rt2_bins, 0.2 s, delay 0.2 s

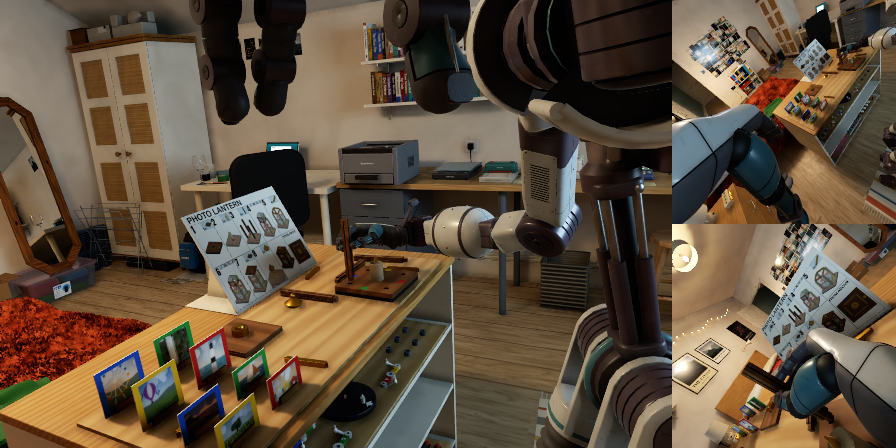R 417 -649 147, 38 92 -3, 92 -38 1, 13, tips 22 42 153, 33 75 154, 9 75 153. L 247 454 572, 0 0 -100, -71 70 0, 119, tips 22 14 152, 30 -130 154, 6 -130 154. Base. Camera 202 705 568, 17 -95 -25, -98 -16 -8

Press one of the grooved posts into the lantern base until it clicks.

0 128 128 125 127 127 128 255 128 128 128 128 128 128 128 128 128 128 128 128 128 128 128 0 128 128 128 128 128 128 128 128 128 128 128 128
